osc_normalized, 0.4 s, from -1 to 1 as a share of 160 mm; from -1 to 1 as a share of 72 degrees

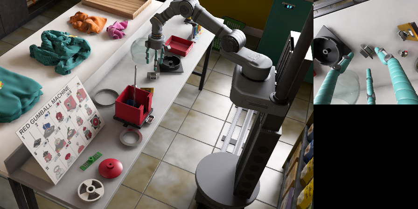R 623 -227 109, -1 1 -100, -32 95 1, 79. Base. Camera 270 1457 1362, 13 -72 -68, -96 -25 8

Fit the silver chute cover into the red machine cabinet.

[-0.001, 0.001, -0.133, 0.000, 0.000, 0.000, -0.24, 0.000, 0.000, 0.000]
